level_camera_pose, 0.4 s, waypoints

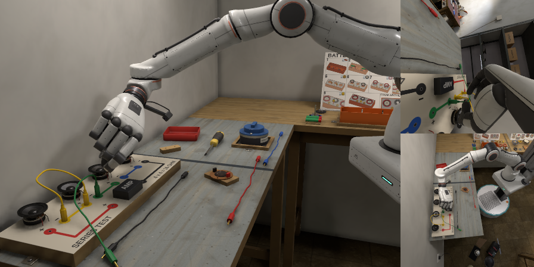R -242 335 823, -58 75 -31, 34 -13 -93, 10, tips 24 44 154, 25 90 156, 9 61 101, -14 57 87, -31 57 80. Base. Camera 1232, -1 29 96, 100 2 0
R440584456442575469534487407010t500500500i500500500m500500500r500500500l500500500 B500500500

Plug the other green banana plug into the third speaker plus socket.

R442576454452586482510485402011i500499500m500501504r500500504l501500503
